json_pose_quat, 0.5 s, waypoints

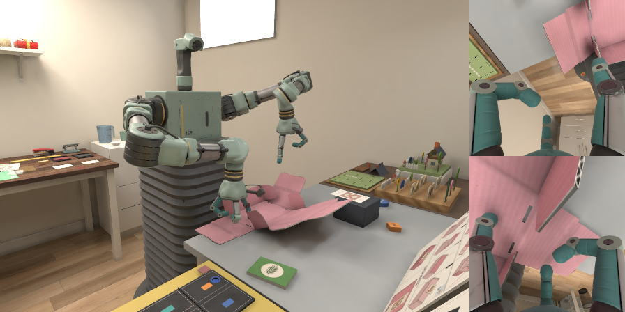R 425 -105 817, 2 -6 -100, 1 -100 6, 68, tips 0 -89 144, 16 9 109, -17 9 108. L 385 262 996, -1 24 -97, 8 -97 -24, 107, tips 0 84 146, 17 -9 108, -71 -41 146. Base. Camera 1033 -678 1236, -70 67 -22, 69 72 1
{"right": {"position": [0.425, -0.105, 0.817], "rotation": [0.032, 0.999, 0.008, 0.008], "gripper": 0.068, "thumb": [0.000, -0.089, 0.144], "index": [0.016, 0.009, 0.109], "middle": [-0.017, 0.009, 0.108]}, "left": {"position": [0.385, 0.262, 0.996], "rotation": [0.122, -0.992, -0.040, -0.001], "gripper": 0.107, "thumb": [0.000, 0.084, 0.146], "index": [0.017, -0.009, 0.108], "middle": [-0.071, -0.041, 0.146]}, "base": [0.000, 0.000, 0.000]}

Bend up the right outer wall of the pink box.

{"right": {"position": [0.423, -0.110, 0.794], "rotation": [-0.008, 1.000, -0.015, 0.001], "gripper": 0.054, "thumb": [0.000, -0.082, 0.147], "index": [0.016, 0.009, 0.108]}, "left": {"position": [0.357, 0.142, 0.938], "rotation": [0.114, -0.917, -0.378, 0.046], "gripper": 0.108, "thumb": [0.000, 0.085, 0.146], "middle": [-0.070, -0.040, 0.147]}}
